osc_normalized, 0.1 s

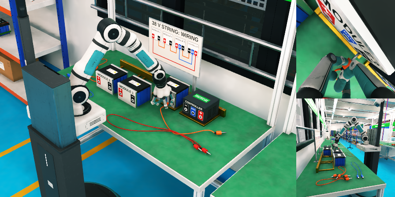R 581 -145 51, 28 0 -96, -9 -100 -3, 22, tips 0 -3 139, -20 7 93, 9 25 148, -13 25 149, -26 -8 108. Base. Camera -927 -1485 1394, 60 59 -54, 70 -71 1

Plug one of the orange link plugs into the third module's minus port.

[-0.009, 0.000, 0.000, 0.000, 0.010, 0.000, 0.92, 0.000, 0.000, 0.000, 0.000, 0.000, 0.000, 0.000, 0.000, 0.000, 0.000, 0.000, 0.000, 0.000, 0.000, 0.000, 0.000, 0.000, 0.000]
